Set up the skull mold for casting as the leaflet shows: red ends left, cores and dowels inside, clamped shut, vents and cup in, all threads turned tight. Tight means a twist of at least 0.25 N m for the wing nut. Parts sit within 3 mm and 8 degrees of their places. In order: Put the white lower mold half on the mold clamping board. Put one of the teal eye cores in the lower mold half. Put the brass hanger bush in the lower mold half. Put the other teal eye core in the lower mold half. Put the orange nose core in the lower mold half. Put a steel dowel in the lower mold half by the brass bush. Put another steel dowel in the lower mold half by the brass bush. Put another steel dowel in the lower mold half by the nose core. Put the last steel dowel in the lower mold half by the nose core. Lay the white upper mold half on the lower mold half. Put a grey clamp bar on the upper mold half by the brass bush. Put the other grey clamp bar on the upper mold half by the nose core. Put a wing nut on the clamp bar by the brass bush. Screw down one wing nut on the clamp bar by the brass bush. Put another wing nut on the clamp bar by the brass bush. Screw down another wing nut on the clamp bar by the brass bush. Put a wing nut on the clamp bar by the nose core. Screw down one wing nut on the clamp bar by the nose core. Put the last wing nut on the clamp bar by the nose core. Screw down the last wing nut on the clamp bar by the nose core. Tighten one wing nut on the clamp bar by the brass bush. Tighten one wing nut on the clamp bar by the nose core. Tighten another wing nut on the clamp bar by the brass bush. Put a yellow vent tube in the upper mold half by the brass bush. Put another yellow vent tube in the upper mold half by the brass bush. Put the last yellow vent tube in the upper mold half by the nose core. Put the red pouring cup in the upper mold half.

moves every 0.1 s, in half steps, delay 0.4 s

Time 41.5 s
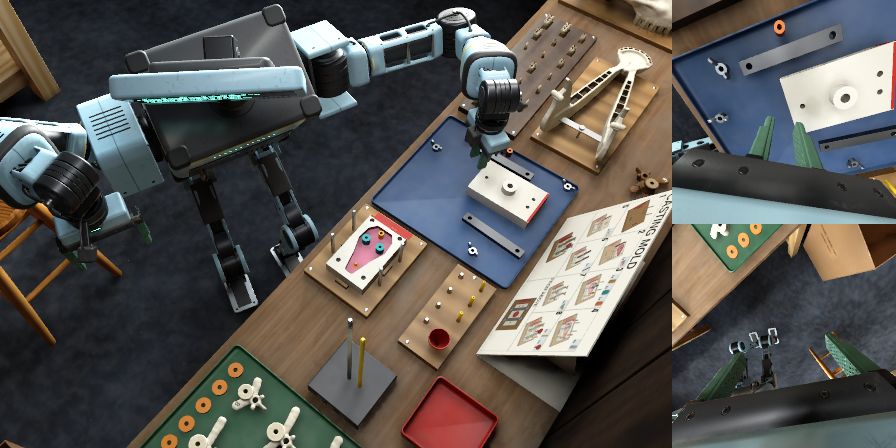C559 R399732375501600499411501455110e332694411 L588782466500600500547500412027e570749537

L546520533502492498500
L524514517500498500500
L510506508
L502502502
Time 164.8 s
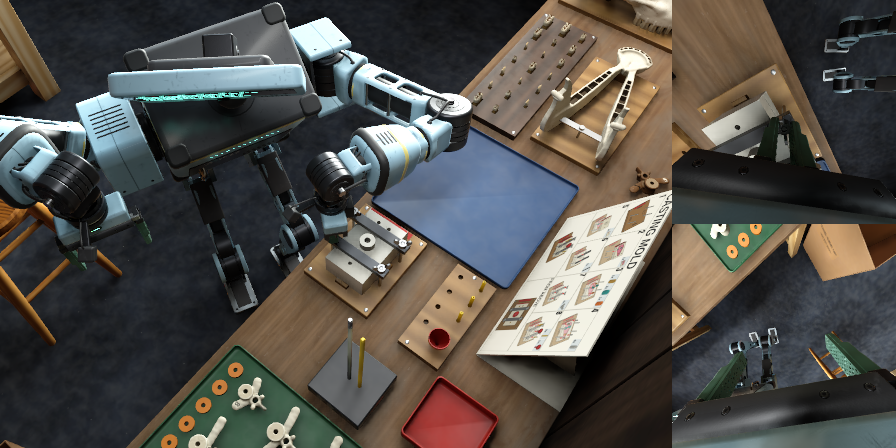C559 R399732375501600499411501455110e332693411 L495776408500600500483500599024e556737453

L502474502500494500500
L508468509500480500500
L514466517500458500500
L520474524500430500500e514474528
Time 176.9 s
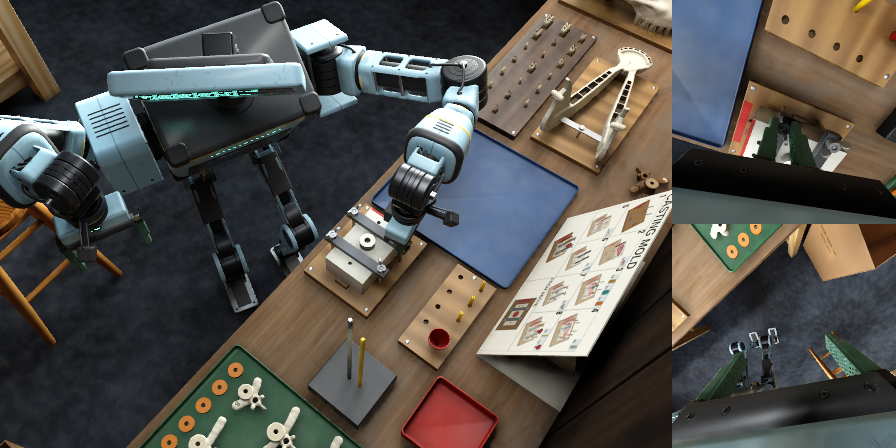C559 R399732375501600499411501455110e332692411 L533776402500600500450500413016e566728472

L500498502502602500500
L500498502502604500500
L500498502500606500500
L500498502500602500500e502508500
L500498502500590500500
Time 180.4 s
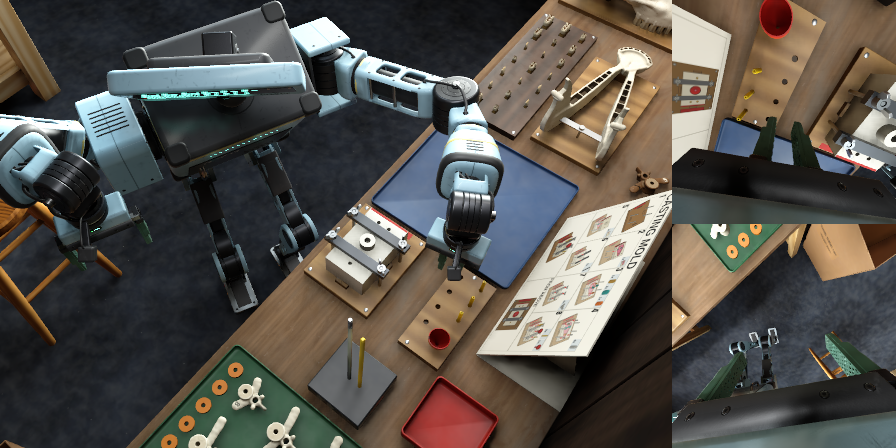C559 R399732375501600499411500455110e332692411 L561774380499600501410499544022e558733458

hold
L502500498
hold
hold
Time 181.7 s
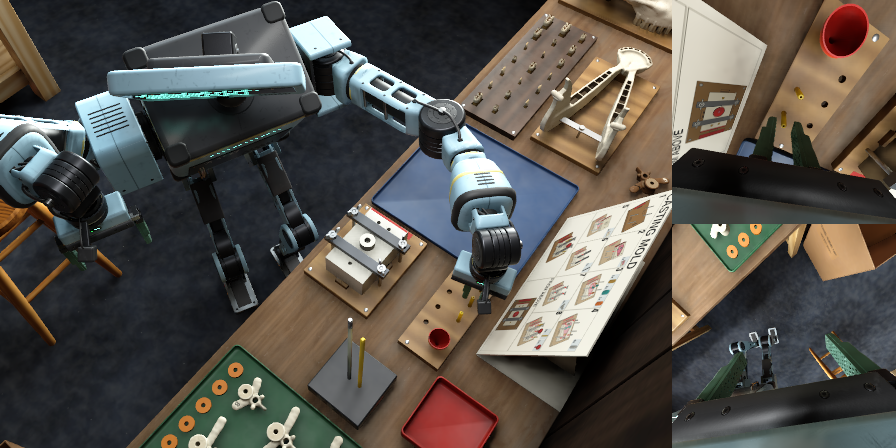C559 R399732375501600499411501455110e332692411 L568788375500600500409500542022e554739450

hold
hold
L500496500
L500482500
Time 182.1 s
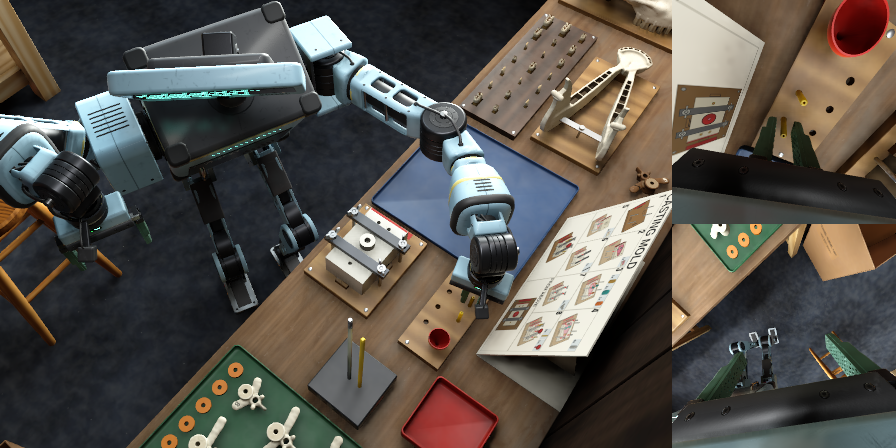C559 R399732375501600499411501455110e332692411 L568790375500600500409500542012e554741451

L498466502500498500500
L483460516500492500500
L466460532502484500500
L450454545500468500500e531470551
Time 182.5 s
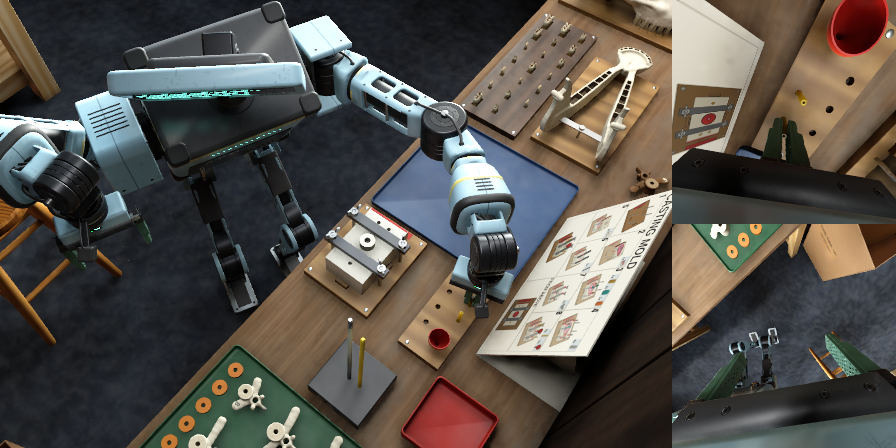C559 R399732375501600499411501455110e332692411 L569789375500600500409500542007e554740451

L440450554500452500500
L435448559500438502500
L433448559502430502500
L435448559502426502500
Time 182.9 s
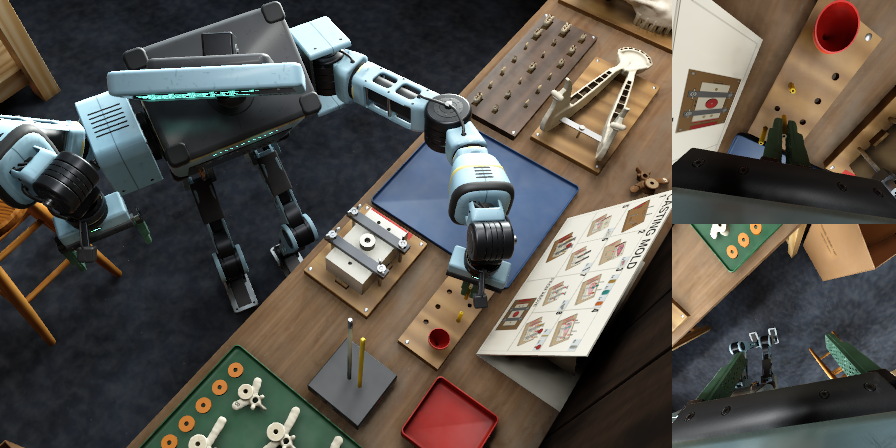C559 R399732375501600499411501455110e332692411 L562780381501600499405501530007e559735458

L435448559500426502500e512470536
L435452557500428502500e508466535
L436458557500432502500e504470528
L440480554502440502500e506482527
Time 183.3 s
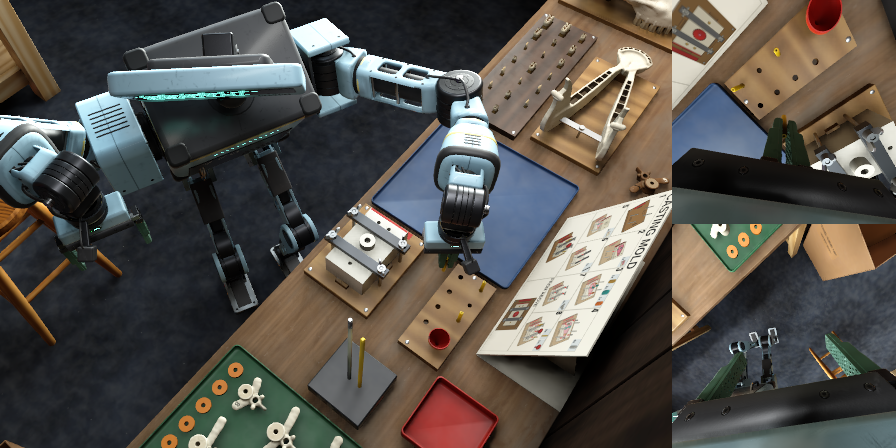C559 R399732375501600499411501455110e332692411 L550770392501600500401501488007e564730468

L443498551500450502500e505486523
L452524543500464502500
L460542535500478502500
L474546524502490502500
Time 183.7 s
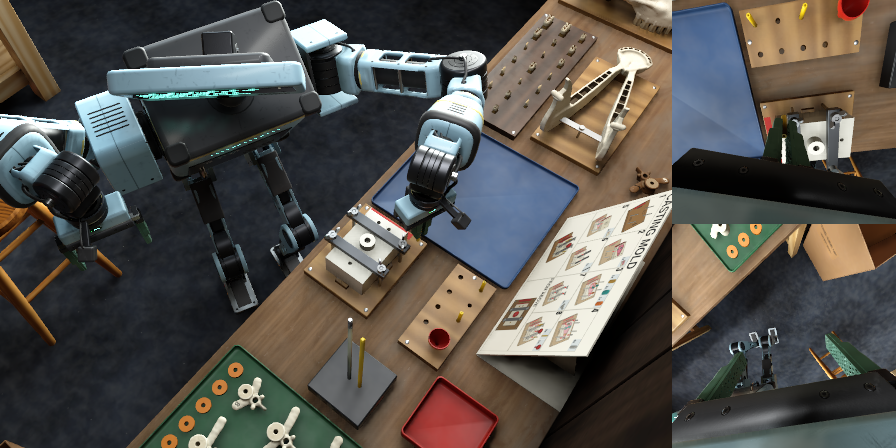C559 R399732375501600499411501455110e332692411 L535760406501600499423500437007e566724475

L485536514
L493518506
hold
L500500500
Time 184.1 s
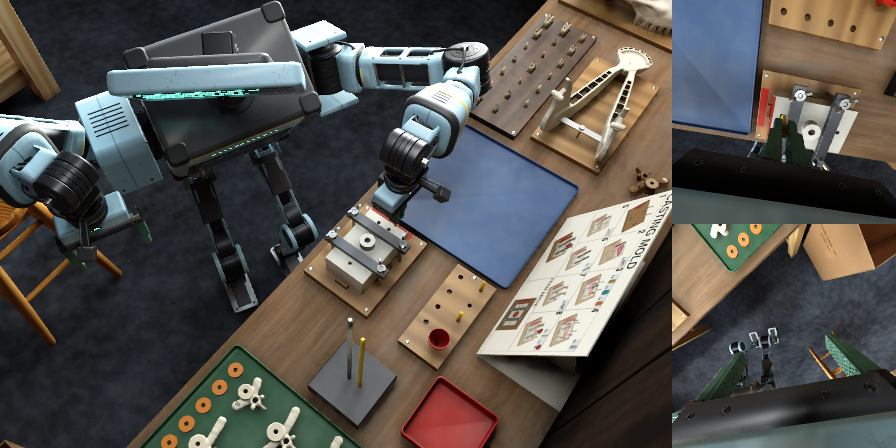C559 R399732375501600499411501455110e332692411 L527766413500600499435500424007e568725478

hold
hold
L500504500
L500510500
L500512500
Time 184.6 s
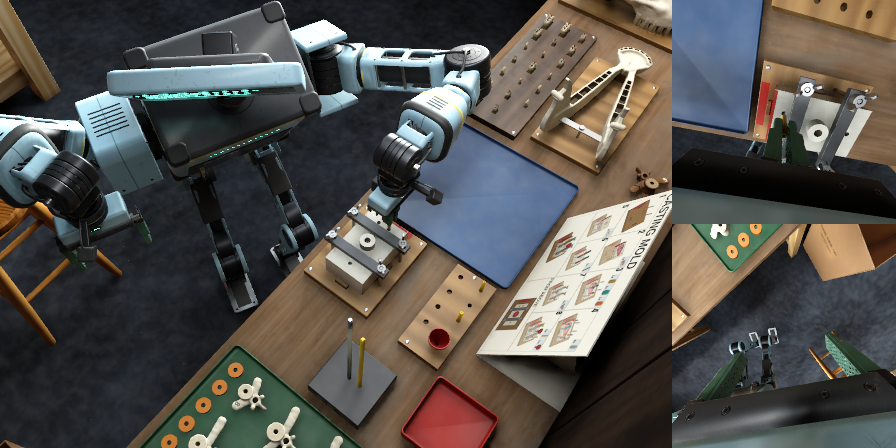C559 R399732375501600499411501455110e332692411 L526770414500600500436500423007e568726478

L500510500
L500510500
L500510500
L500510500
L500510500
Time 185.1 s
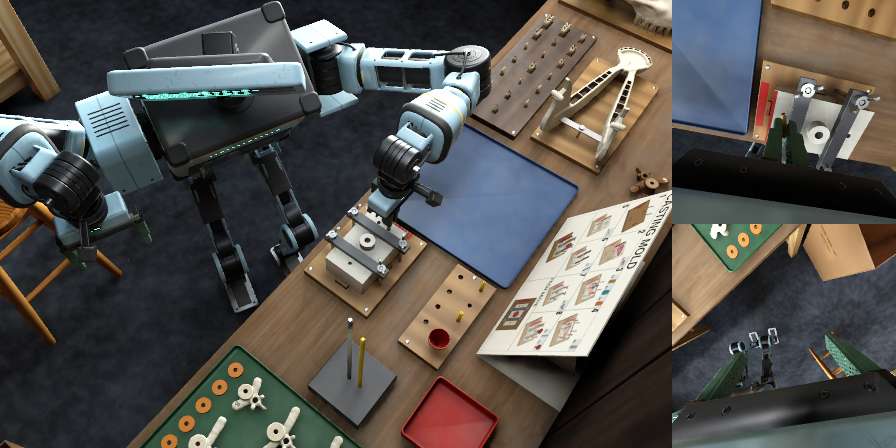C559 R399732375501600499411501455110e332692411 L526772414500600500436500423007e568727478

L500510500
L500510500
L500510500
L500508500
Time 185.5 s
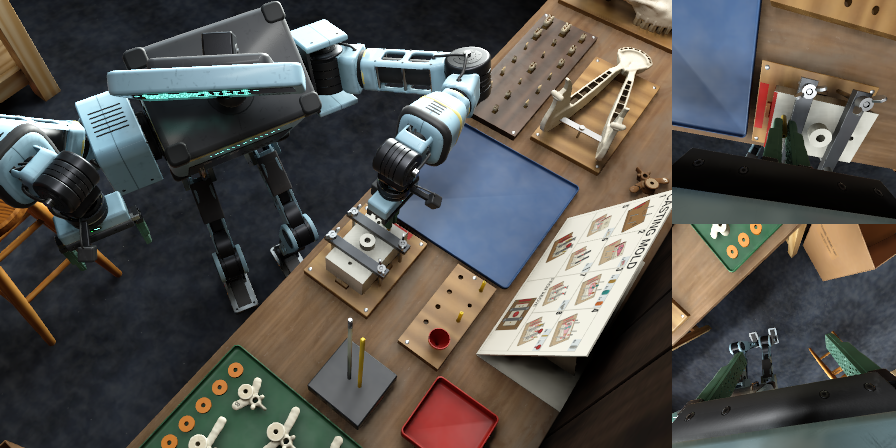C559 R399732375501600499411501455110e332692411 L526774414500600500436500423007e568728478

L500506500
hold
hold
L500500500
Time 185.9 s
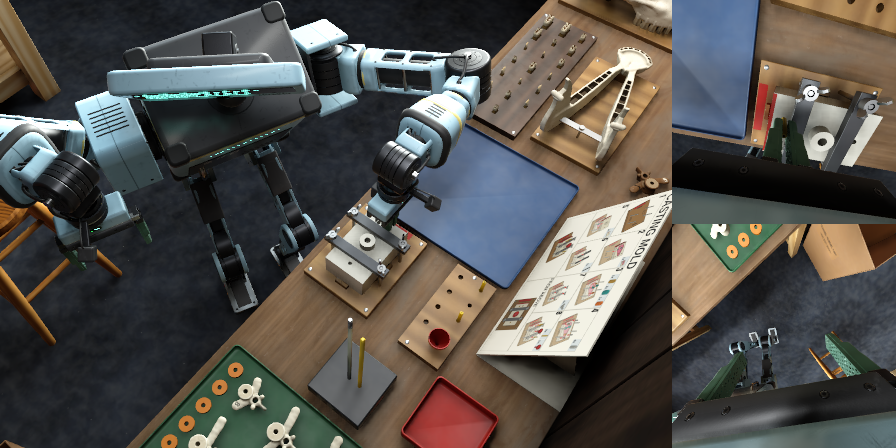C559 R399732375501600499411501455110e332692411 L526776414500600500436500423007e569729478

hold
hold
hold
L500500500500500500510
L500500500500500500509
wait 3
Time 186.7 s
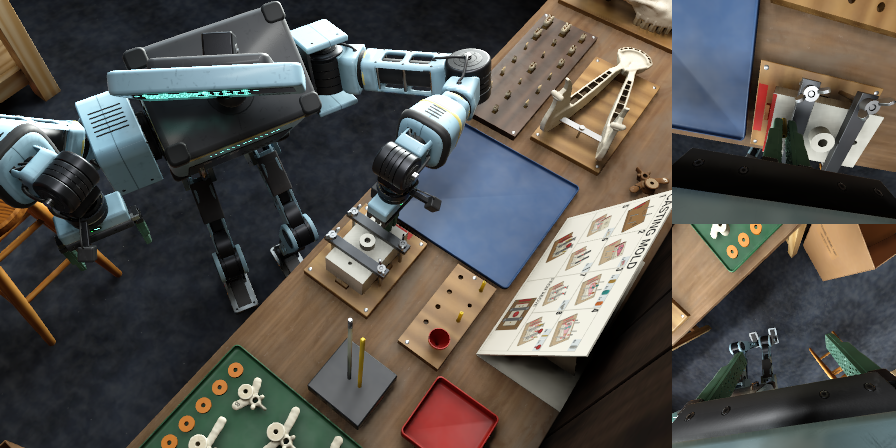C559 R399732375501600499411501455110e332692411 L526776414500600500436500423011e569729478

L500494500
L500484500
L509472496
L520464488500500500506
L540472475
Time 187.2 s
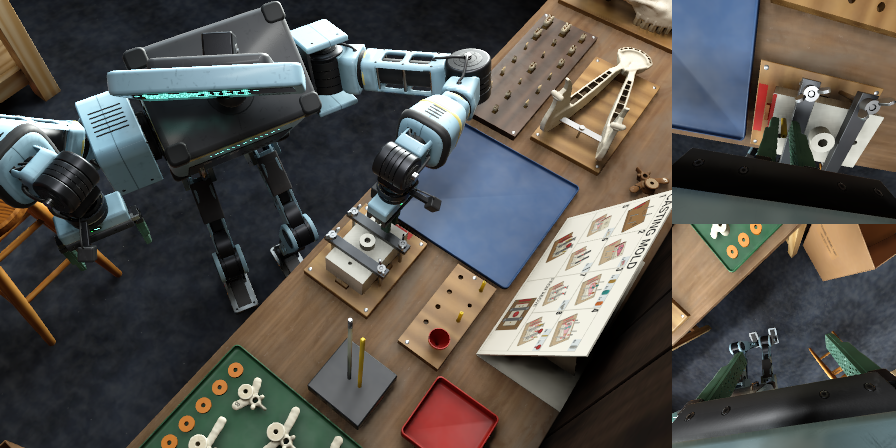C559 R399732375501600499411501455110e332692411 L526776414500600500436500423016e569729478

L558486465
L574500455
L583510449e494504483
L587514447
